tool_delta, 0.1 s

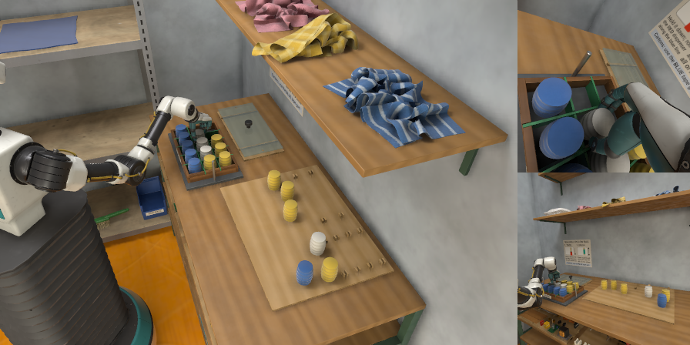R -250 1045 1464, 1 100 1, 43 -1 90, 44, tips 15 14 124, 24 74 126, 6 72 125, -10 43 56, -22 42 51. Base. Camera 1116, 0 65 76, 100 0 0

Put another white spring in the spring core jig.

R501500501500500500498t500499500i500501500m500501500r500500500l500500500 B500500500
